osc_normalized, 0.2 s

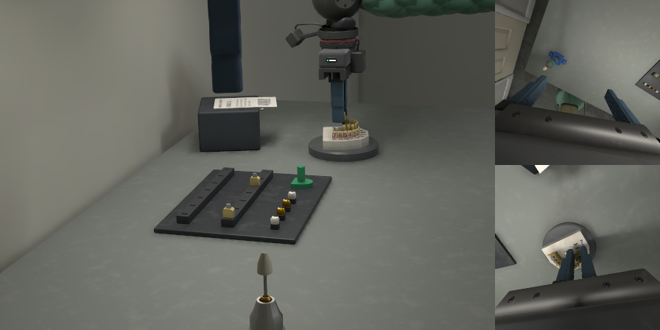R 594 -718 63, -2 2 -100, -32 -95 -1, 13. L 773 72 319, 0 0 -100, 0 -100 0, 110. Base. Camera 762 699 437, 0 -95 -31, -100 1 -4

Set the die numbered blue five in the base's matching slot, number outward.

[-0.003, -0.004, -0.029, -0.017, -0.050, 0.009, 1.00, -0.002, 0.000, 0.001, 0.000, 0.000, 0.000, -1.00, 0.000, 0.000, 0.000]
